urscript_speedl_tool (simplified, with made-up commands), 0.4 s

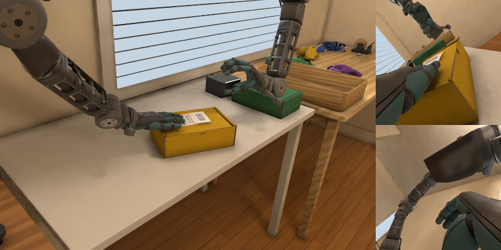R 142 331 958, -90 22 -37, -12 -95 -28, 62, tips 15 8 124, 21 85 126, 4 85 125, -13 86 122. L -66 503 853, 26 94 23, -69 34 -64, 29, tips 55 -104 74, 26 -143 97, 4 -154 100, -18 -145 97. Base. Camera 1271, 2 46 89, 100 -4 0

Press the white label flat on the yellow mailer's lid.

right: speedl(in_tool([-0.001, 0.000, 0.000, 0.00, 0.00, 0.00]), a=5)
right: rq_move(90)
right: set_thumb([0.000, 0.000, 0.000])
right: set_index([0.000, 0.000, 0.000])
right: set_middle([0.000, 0.000, 0.000])
right: set_ring([0.000, 0.000, 0.000])
left: speedl(in_tool([-0.004, -0.027, -0.042, 0.00, 0.03, 0.09]), a=5)
left: rq_move(198)
left: set_thumb([0.000, 0.000, 0.000])
left: set_index([0.000, 0.000, 0.000])
left: set_middle([-0.001, 0.004, 0.007])
left: set_ring([0.002, 0.003, 0.004])
set_base([0.000, 0.000, 0.000])
